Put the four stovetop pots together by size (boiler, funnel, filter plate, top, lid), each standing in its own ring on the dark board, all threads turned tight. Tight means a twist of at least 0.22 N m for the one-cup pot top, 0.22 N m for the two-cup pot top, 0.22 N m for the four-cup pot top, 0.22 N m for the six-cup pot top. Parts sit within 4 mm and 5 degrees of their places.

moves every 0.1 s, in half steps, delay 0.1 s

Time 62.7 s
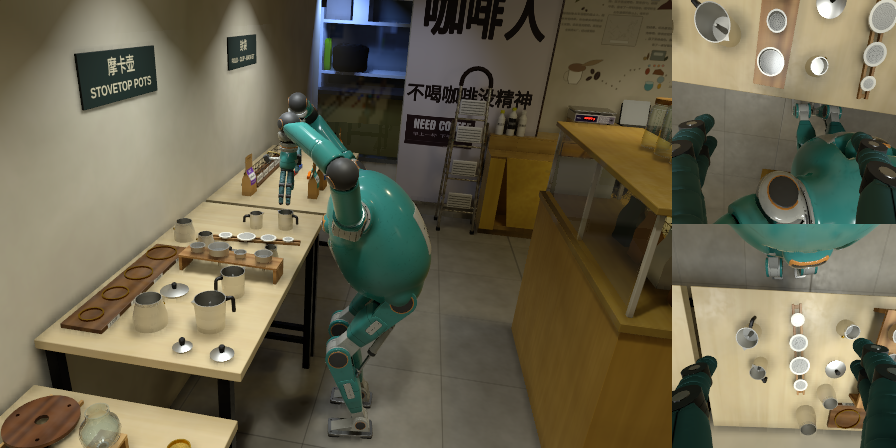C523 R468638726500600499493499400126t500425646i512574647m488574647e473604798 L466642654500600501507499600126t500575645i512426647m488426647e509606596

hold
R502494500e490504496 L500494500
R502480500500500502500e476506490 L502480500500500502500e506482500
R504464500e472498487 L504464500e512462502
R504450500500500502500e478486484 L506450500500500502500e518448506
R504444500500500502500e486476482 L506444500500500502500e522442510
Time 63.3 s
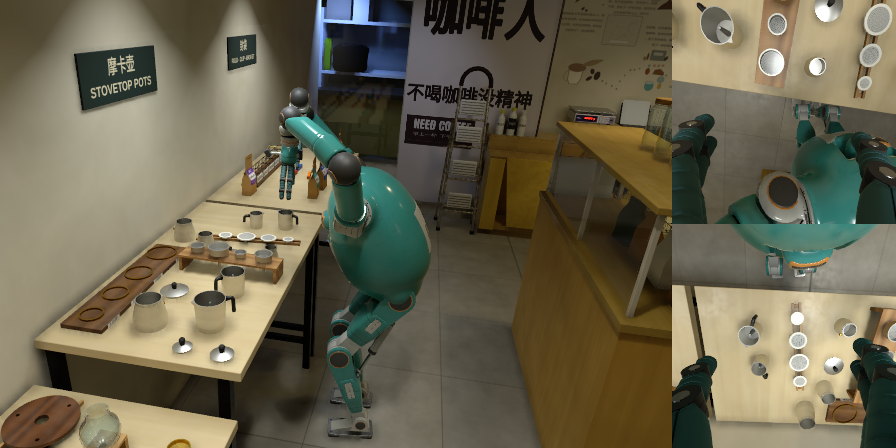C523 R469630726498600499493499400126t500425646i512574647m488574647e468603795 L467634654498600501507499600126t500575645i512426647m488426647e512599597

R504448500e494472486 L504448500e522442510
R504454498500500502500e502468492 L502454500e522442510
R502458498e508468492 L502458500500500502500e524440510
R502460500e512468494 L502460500e528438513
R500460500e514470496 L500460500500500500500e528436517
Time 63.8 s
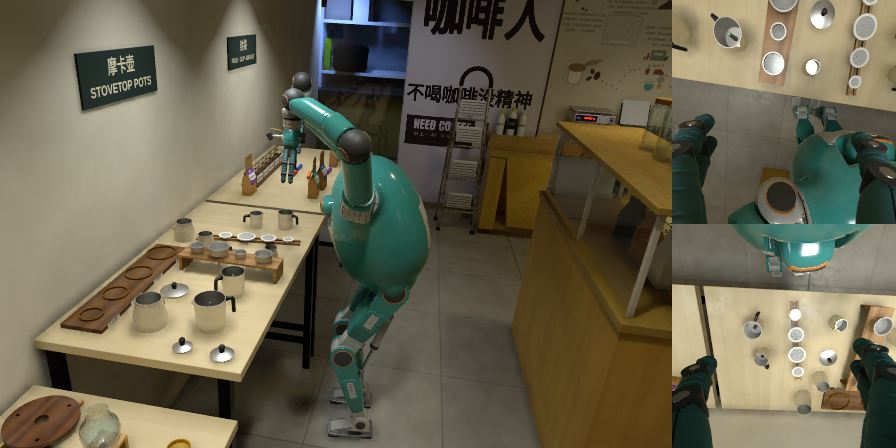C523 R470617726497600499493499400126t500425646i512574647m488574647e469594793 L468621654497600501507499600126t500575645i512426647m488426647e519583600

R498464502e518472496 L498464500e526436522
R492476500500500498500e526474502 L492474500500500498500e526436525
R488494502500500496500e522484504 L488492500500500496500e514452526
R488506502500500494500 L490506500500500496500
hold
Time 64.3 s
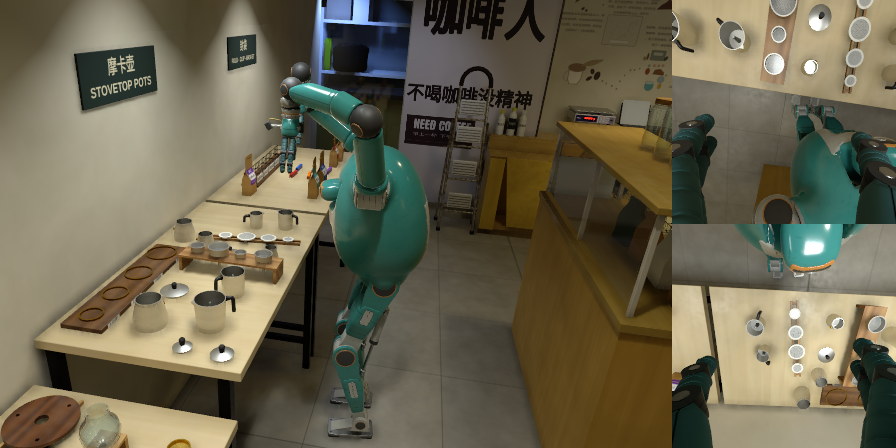C523 R468612727500600499493499400126t500425646i512574647m488574647e474590793 L466616654500600501507499600126t500575645i512426647m488426647e523569606

R498500498
L502492500
hold
E509504
E533517
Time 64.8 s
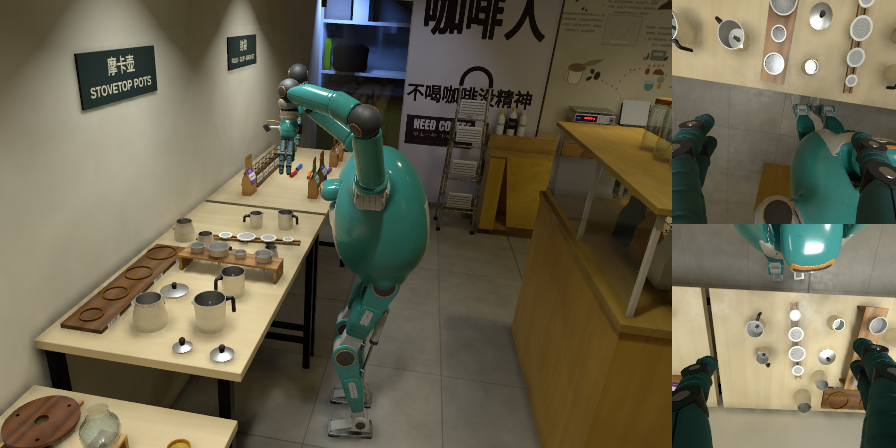C523 R468612726500600499493499400126t500425646i512574647m488574647e474590793 L466616654500600501507499600126t500575645i512426647m488426647e523569606

E565534
E593549
E604554
E594549
E564534
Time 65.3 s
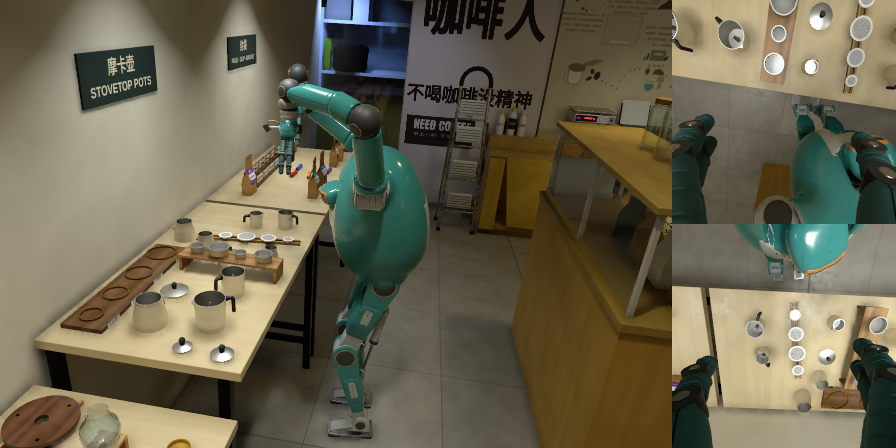C523 R468612726500600499493499400126t500425646i512574647m488574647e474590793 L466616654500600501507499600126t500575645i512426647m488426647e523569606

hold
hold
hold
hold
hold
hold
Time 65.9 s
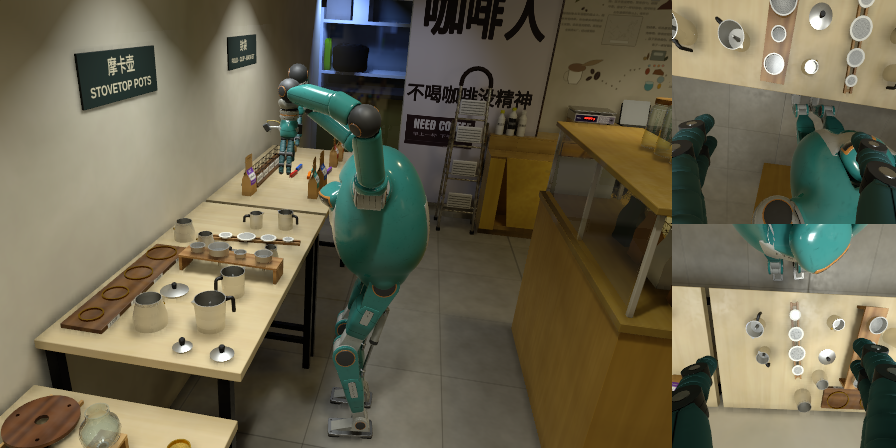C523 R468612726500600499493499400126t500425646i512574647m488574647e474590793 L466616654500600501507499600126t500575645i512426647m488426647e523569606

E499500
E486500
E460500
E432500
E417500
E424500
E450500
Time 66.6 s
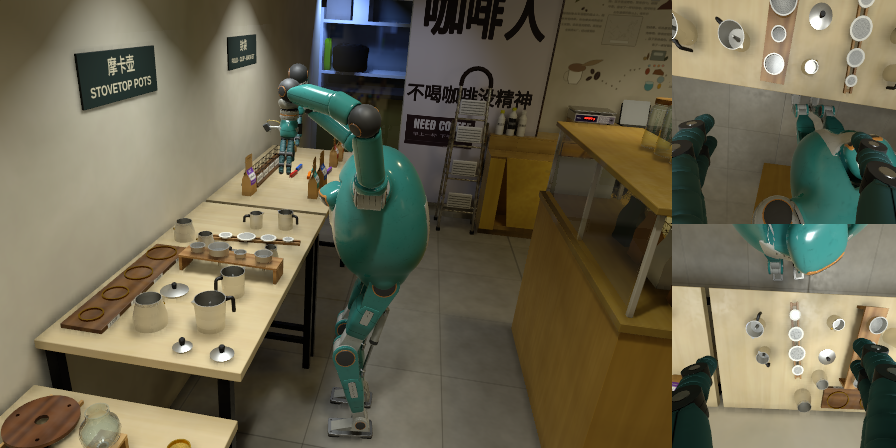C523 R468612726500600499493499400126t500425646i512574647m488574647e474590793 L466616654500600501507499600126t500575645i512426647m488426647e523569606

hold
hold
hold
hold
hold
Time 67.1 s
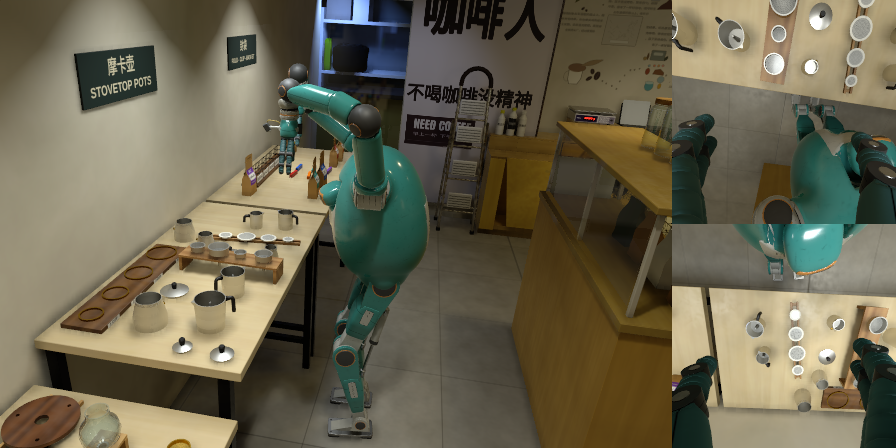C523 R468612726500600499493499400126t500425646i512574647m488574647e474590793 L466616654500600501507499600126t500575645i512426647m488426647e523569606

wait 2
B501502501
B502505502
B504509503
B506512505
B507515506
B508518507
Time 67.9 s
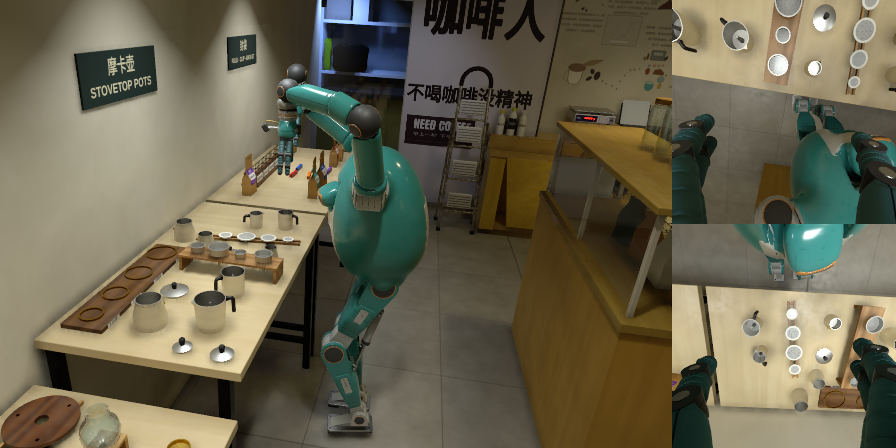C523 R466612722500600499494499400126t500425646i512574647m488574647e470590787 L464616649500600501506499600126t500575645i512426647m488426647e522569601

B510521508
B511524509
B512527511
B513530512
B515532512
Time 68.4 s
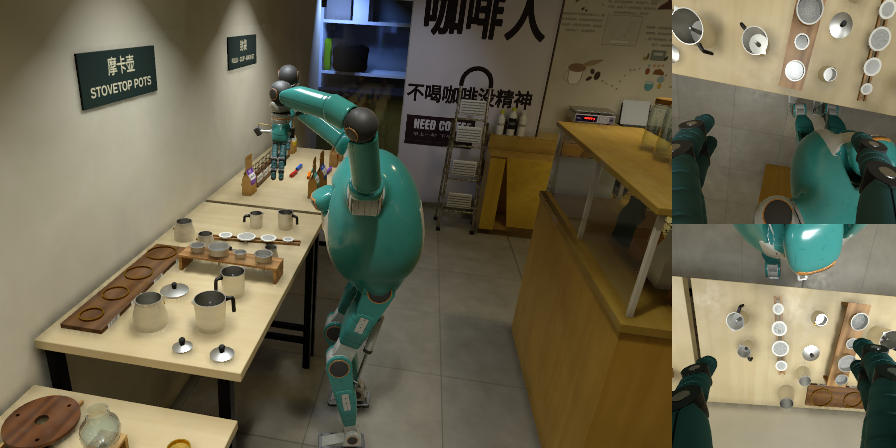C523 R459612707500600499497499400126t500425646i512574647m488574647e460590771 L460616634500600501502499600126t500575645i512426647m488426647e519569587

L500500498 B516533513
B516535514
B516536514
B517538514
B517539515
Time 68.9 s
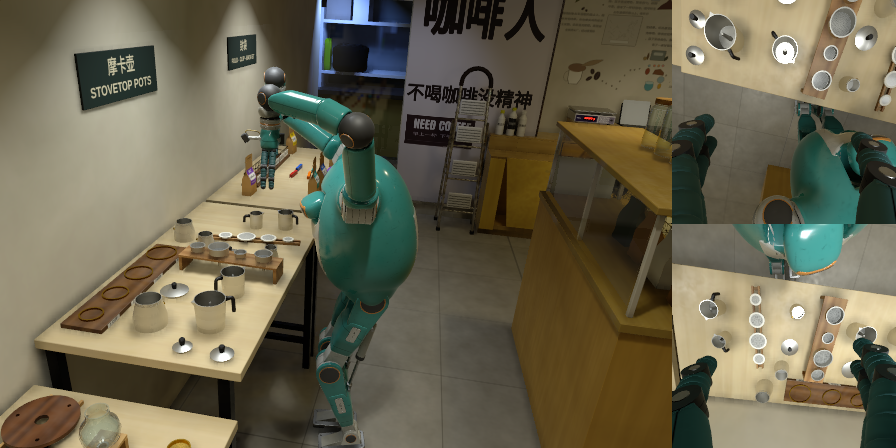C523 R449612684500600499502499400126t500425646i512574647m488574647e447590748 L454616612500600501497499600126t500575645i512426647m488426647e515570567

B518539516
B518540516
B518540516
B518539515
B518539515
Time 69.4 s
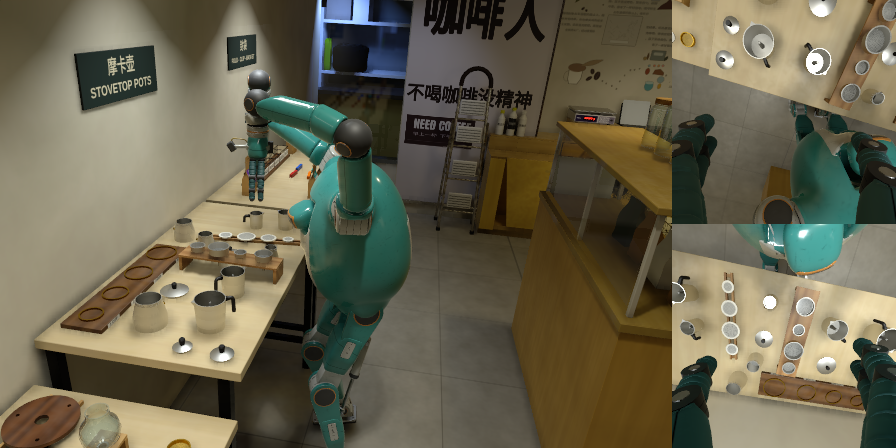C523 R440612658500600499508499400126t500425646i512574647m488574647e434590722 L449616586500600501491499600126t500575645i512426647m488426647e513570545

B517538515
B516537514
B516536514
B516534513
B515531513
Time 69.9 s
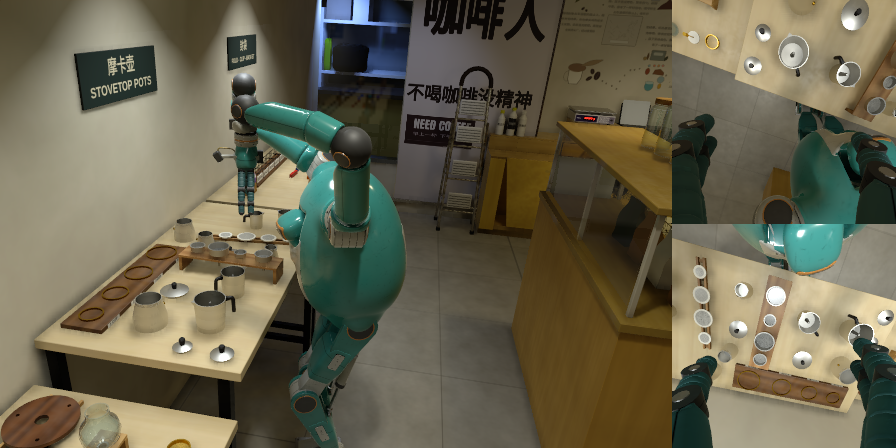C523 R433612633500600499514499401126t500425646i512574647m488574647e423590697 L446616561499600501486499599126t500575645i512426647m488426647e512570525

B513529512
B512527511
B511525509
B510522508
B509519507
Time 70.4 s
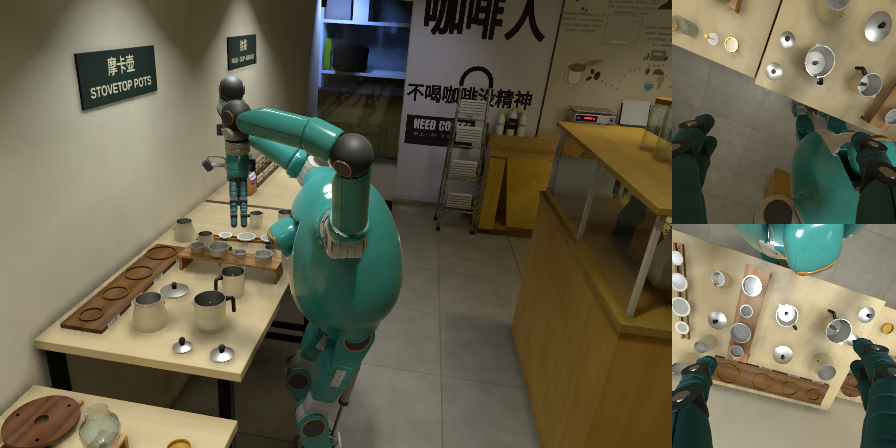C523 R428612614500600499518499402126t500425646i512574647m488574647e417590678 L444616543499600501482499598126t500575645i512426647m488426647e511570510

B507516506
B506512505
B504509504
B503506503
hold
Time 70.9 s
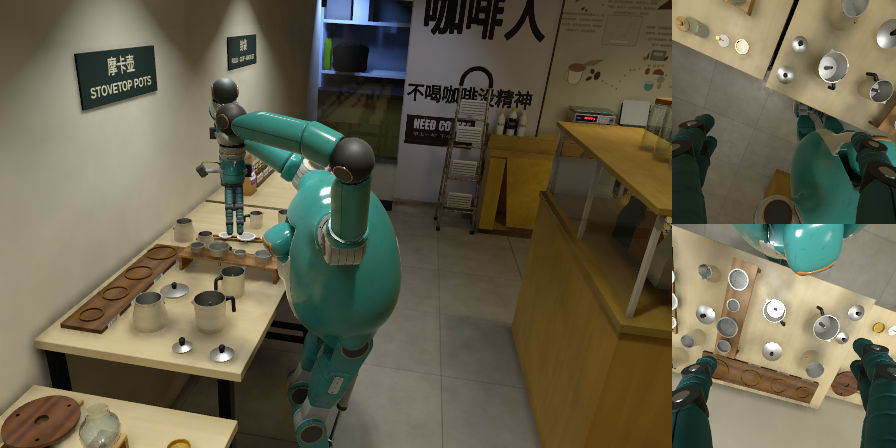C523 R426612605500600499520499402126t500425646i512574647m488574647e414590670 L444616534499600501480499598126t500575645i512426647m488426647e511570504

hold
hold
hold
hold
hold
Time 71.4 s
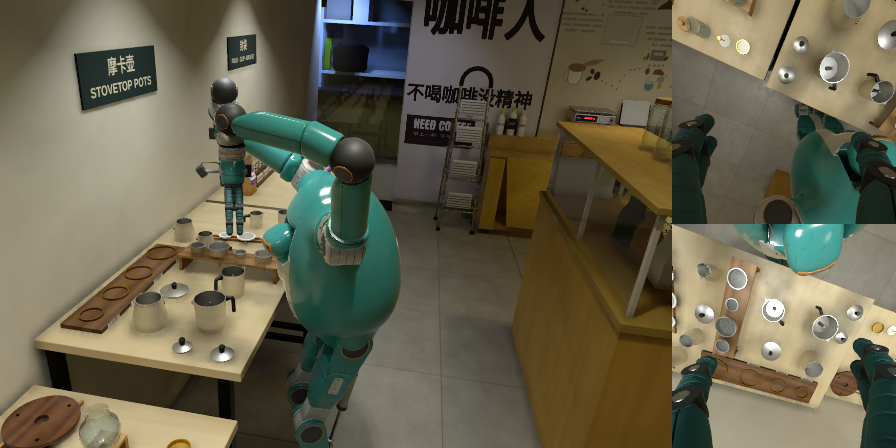C523 R426612605500600499520499402126t500425646i512574647m488574647e414590670 L444616534499600501480499598126t500575645i512426647m488426647e511569504

R487520490t500507500i500493500m500493500e504496506 L505512478e498522469
R471540481500504500500t500512500i500488500m500488500e507490509 L513526455e504540445
R457560468500510500500i500489500m500489500e508490508 L520540430e516554433
R450572461500516500500t500509499i500490499m500490499e500500496 L527546418500498500500e529562432
R445578461500520500500t500507500i500490500m500490500e487518484 L533552414e532576427
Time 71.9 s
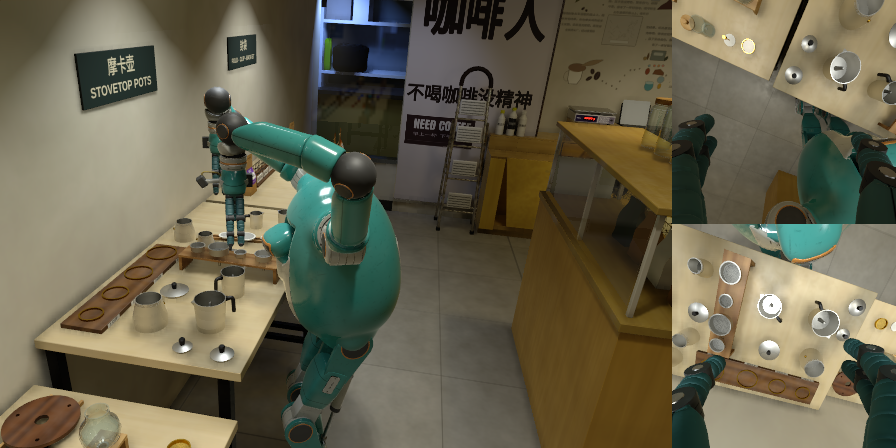C523 R419622600500600500515500401109t500436646i512562647m488562647e415589671 L447623523499600501480499598126t500575645i512426647m488426647e515580490

R443582460498522499500t500506500i500496500m500496500e480532476 L535552415e522600420
R443580460497524501500t500506500i500496500m500496500 L538552418e507630414
R445578461499524502500t500500501i500496500m500496500 L537552425498498499500e491650420
R459558469499516502500t500498500i500498500m500498500 L531538444e494612454
R474538480500510500500t500502500i500499500m500499500 L523524462e513554484
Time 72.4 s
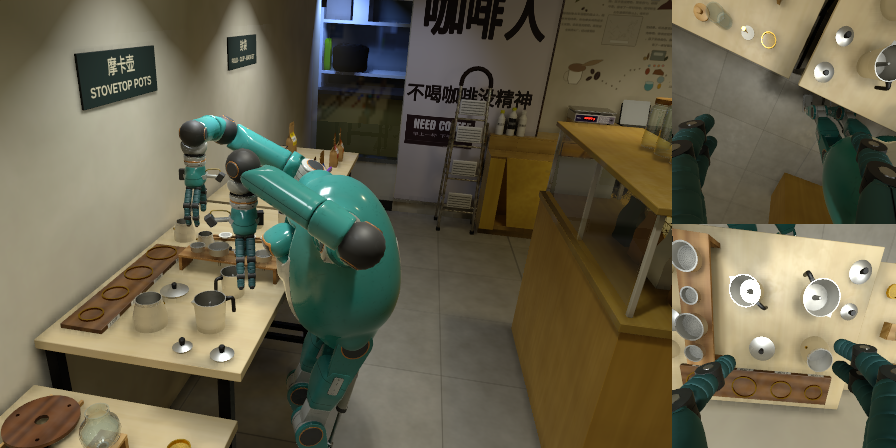C523 R403644588500600499493499400094t500442646i512553647m488553647e410597663 L457637500499600501478498598126t500575645i512426647m488426647e517613470

R481528489498508499500t500507500i500494500m500494500 L523518473e529520499
R483526488497508501500t500503500i500500499m500500499 L519516476e529516499
R480530487500510500500t500504500i500496500m500496500 L518520473e526516500
R476532481500510500500t500499499i500503500m500503500 L521522468e532518501
R467548475500514500500 L532532457501498498500e549528502
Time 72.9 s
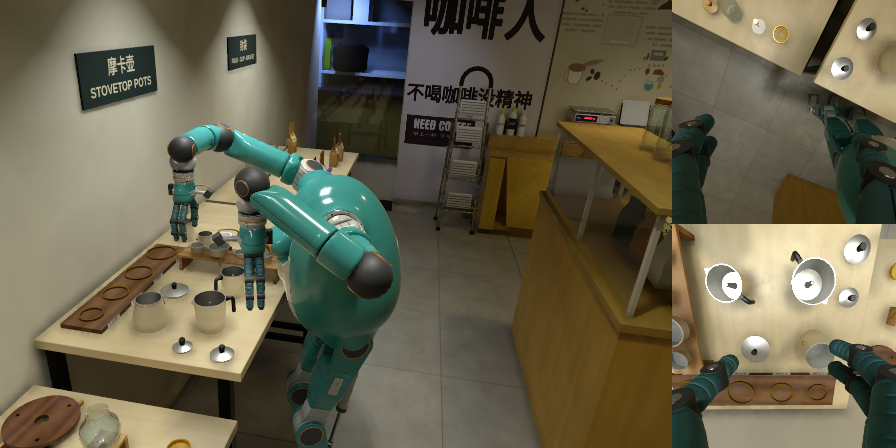C523 R398651585500600499486499401087t500447646i512551646m488551646e408601659 L462642494499600500477499597126t500575645i512426647m488426647e525619470

R458560471499518502500 L543540447e563532506
R452570466499520502500t500499500e486550461 L551544444498498499500e568536510
R447574462499522502500 L553542444e572534514
R446584459500522500500 L542536457e556520516
R444578458499522502500 L527520473e538506512
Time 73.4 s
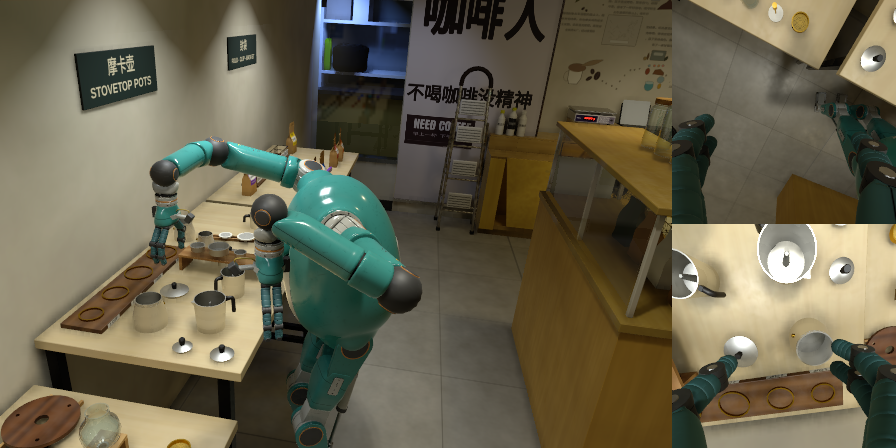C523 R386669576500600499468499405090t500446645i512553647m488553647e405614648 L474652479500600500476500597126t500575645i512426647m488426647e542627472

R448582464499518502500 L512510488
R453576467499512502500
R467564477500506500500
R481538488
R493516495
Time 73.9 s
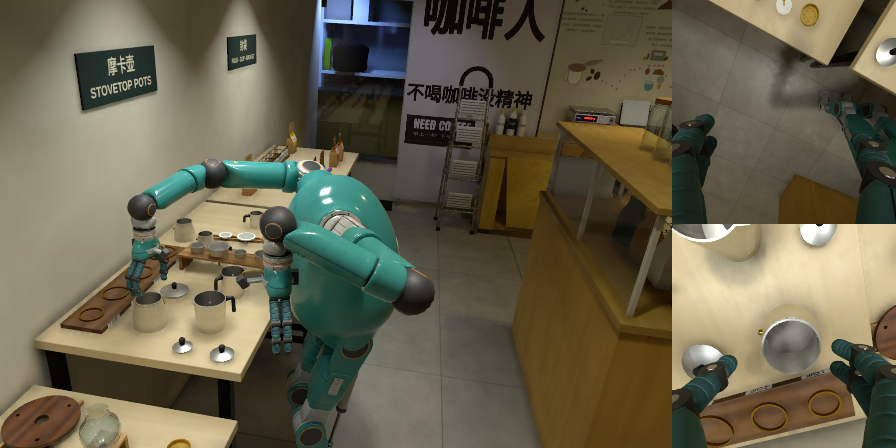C523 R374688568500600499457499410090t500446645i512553647m488553647e407626636 L477654477500600500476500597126t500575645i512426647m488426647e544627473

hold
R500500500
L500500500
Rt500503500i500498500m500498500
R499506497t500506500i500495500m500495500
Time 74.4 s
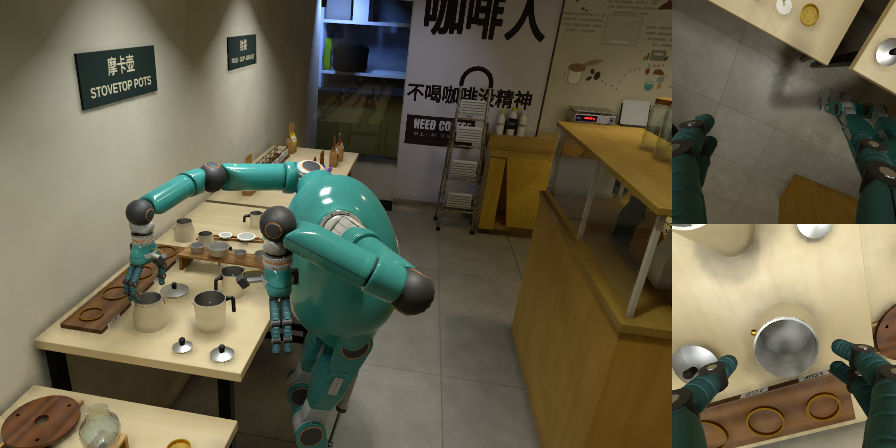C523 R374689567500600499457499410090t500446645i512553647m488553647e407626636 L477654477500600500476500597126t500575645i512426647m488426647e544627473

R498514495497500501500
R499524493i500495500m500495500
R499528497i500495500m500495500
R500526500i500495500m500495500
R500520500t500502500i500495500m500495500
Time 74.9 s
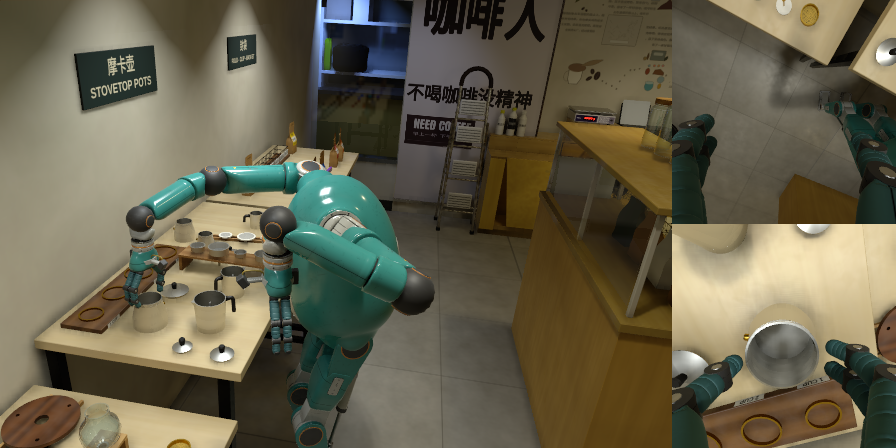C523 R374695566499600498457498410078t500451645i512546647m488546647e407630635 L477654477500600500476500597126t500575645i512426647m488426647e544627473

Rt500503500i500495500m500495500
R500504500t500504500i500495500m500495500
Ri500495500m500495500
Rt500499500i500495500m500495500
Rt500501500i500499500m500499500
Rt500508500i500495500m500495500
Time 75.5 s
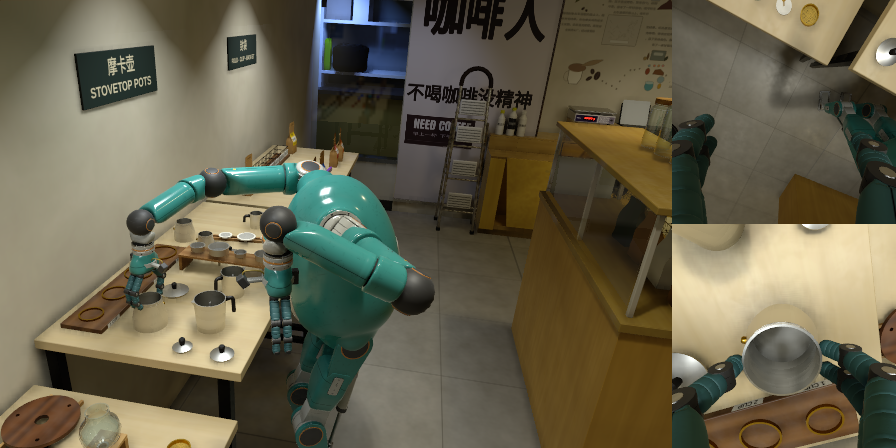C523 R373696566499600498457498410070t500453645i512540647m488540647e407630635 L477654477500600500476500597126t500575645i512426647m488426647e544627473

Rt500516499i500491499m500491499
R499490502t500519498i500488498m500488498
R498476506m500487498
R485464529t500518498i500485498m500485498
R471462557i500486498e484472552
R461468579e482474566
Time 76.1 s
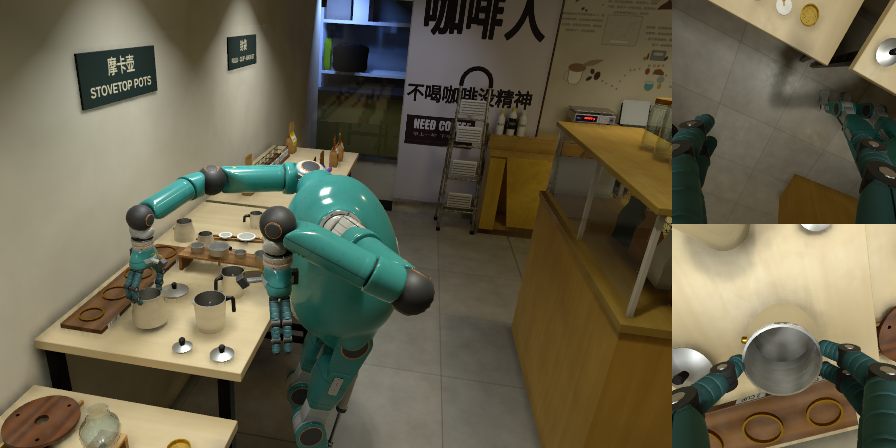C523 R371691571499600498457498410067t500455645i512539646m488540647e405627641 L477654477500600500476500597126t500575645i512426647m488426647e544627473

R457472588e486480572
R453474593500502500500e489486571
R455478594e492490569
R459482595e495490567
R460482596e499490567
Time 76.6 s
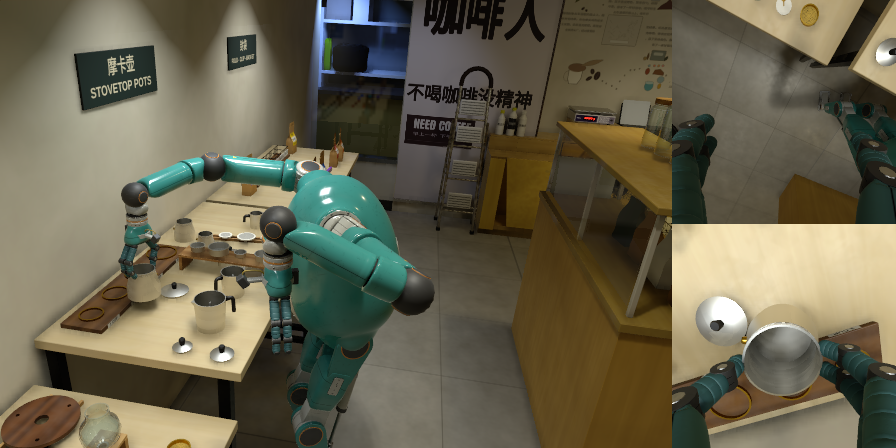C523 R359684595499600498456497410067t500455645i512539646m488540647e402622660 L477654477500600500476500597126t500575645i512426647m488426647e544627473

R468490599e501494568
R471492601e505494570
R475494603e508496571
R479496604503502499500e511498570
R483498604e514498567
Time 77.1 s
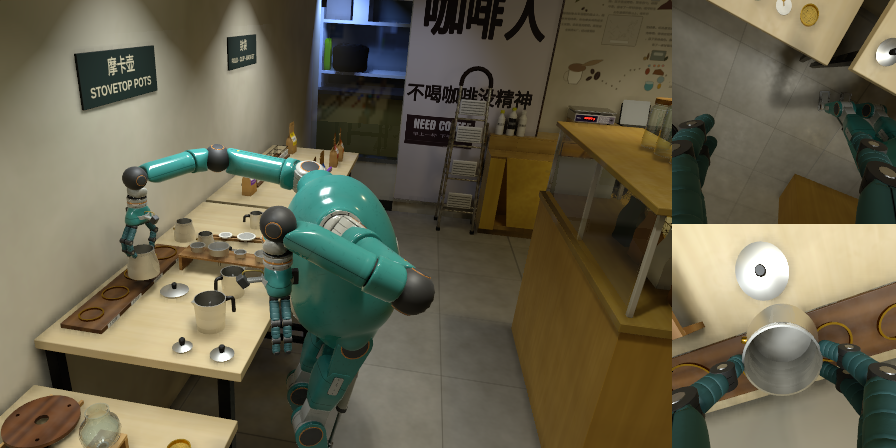C523 R351682622499600498456497410067t500455646i512539646m488540647e404621680 L477654477500600500476500597126t500575645i512426647m488426647e544627473

R485500605e519498567
R487500606e521498566
R489506606e523502562
R491506605e525502559
R492504603e526500555
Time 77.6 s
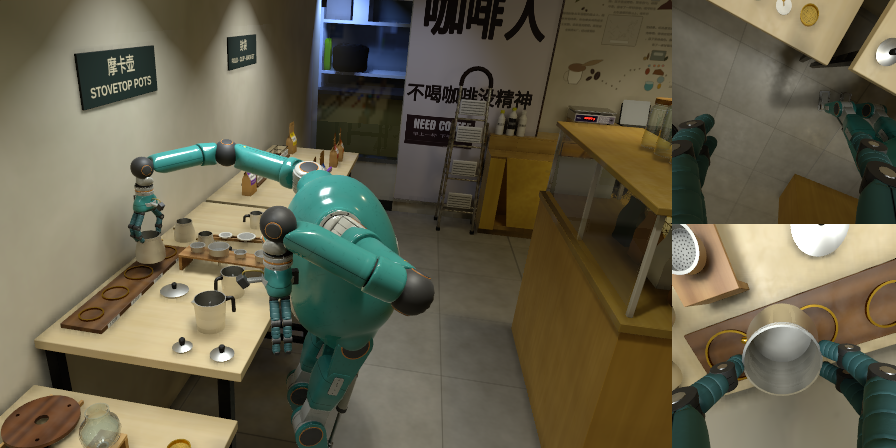C523 R347683651499600498456498410067t500455646i512539646m488540647e410621697 L477654477500600500476500597126t500575645i512426647m488426647e544628473

R494506600e525502548
R497508592e524504541
R497502566e518502530
R498502539e509500515
R500504515
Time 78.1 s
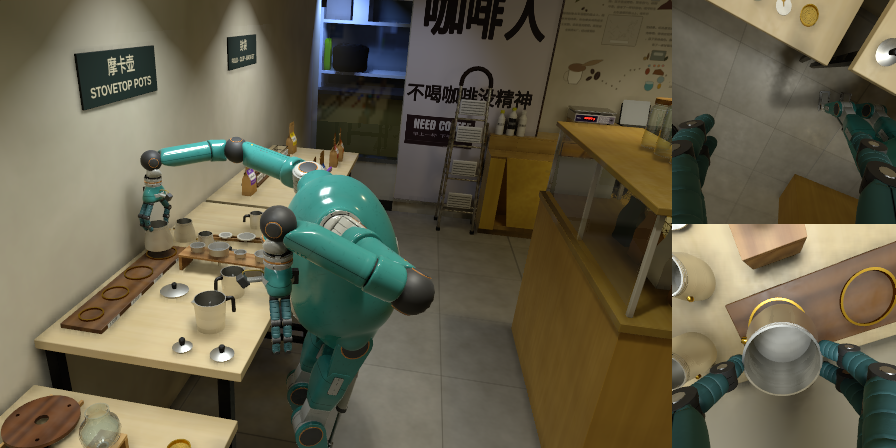C523 R346684673499600498456498410067t500455646i512539646m488540647e415622706 L477654477500600500476500597126t500575645i512426647m488426647e544627473

hold
R500498500
hold
R500500500
R503510493
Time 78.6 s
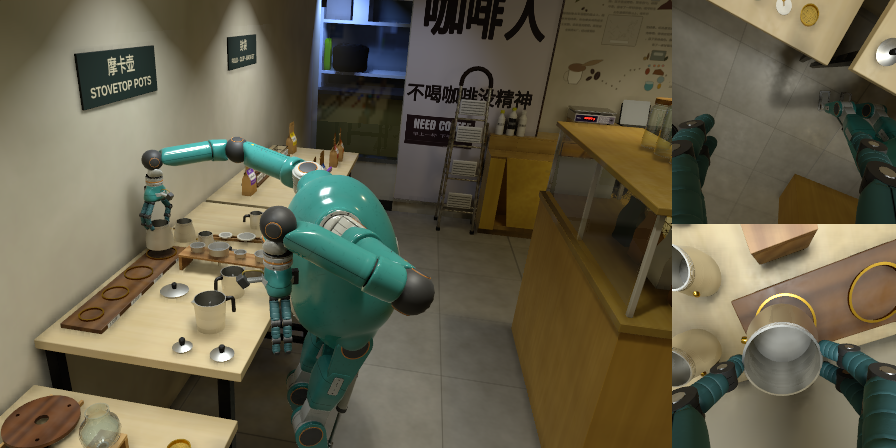C523 R346684675499600499456498410067t500455645i512539646m488540647e415622707 L477654477500600500476500597126t500575645i512426647m488426647e544627473

R508524486
R507530488
R504528495
R501522498
R501516498
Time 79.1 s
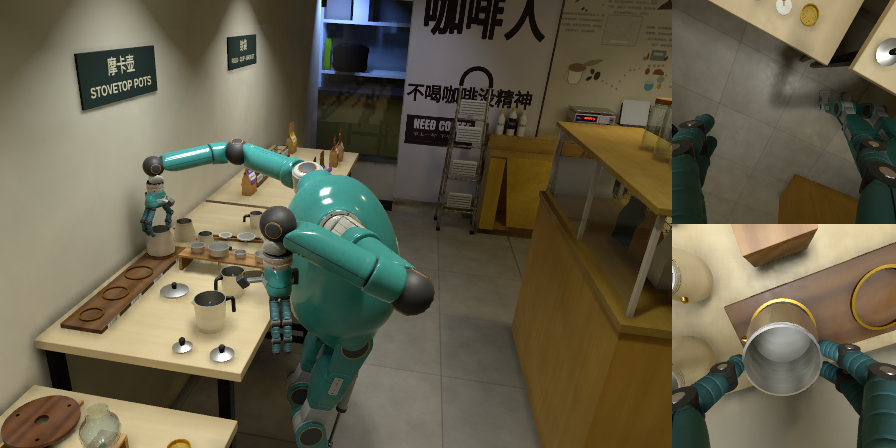C523 R347691673499600499456498410067t500455645i512539646m488540647e415625707 L477654477500600500476500597126t500575645i512426647m488426647e544627473

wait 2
R500500500
hold
R500502500t500516499i500488499m500488499
Rt500506500i500495500m500495500
Rt500499500i500501500m500501500
